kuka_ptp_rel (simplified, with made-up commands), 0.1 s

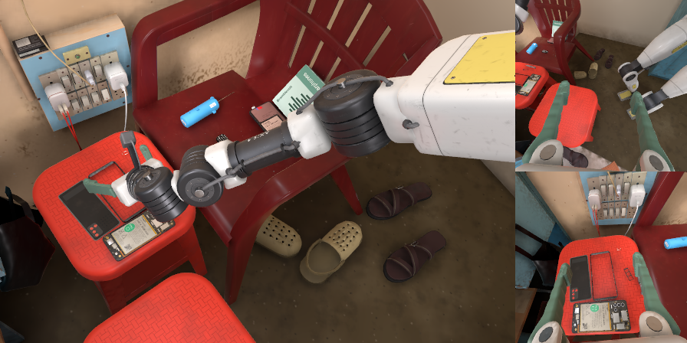R joints 80 20 -75 47 0 -53 -81, 805 -372 579, 63 -44 -65, -57 -82 1, 124. L joints 121 43 -124 116 -21 19 -143, 394 79 775, -29 -73 -62, -87 48 -15, 124. Torso joints 333. Camera 440 98 1497, 7 -51 -85, -96 -25 7

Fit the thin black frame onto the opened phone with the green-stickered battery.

R: PTP_REL {A1 0.21, A2 0.25, A3 0.10, A4 0.61, A5 0.19, A6 -0.31, A7 -0.16}
L: PTP_REL {A1 1.25, A2 0.49, A3 0.37, A4 1.12, A5 -0.47, A6 -0.11, A7 0.80}
SET_torso({t1 -8.8})
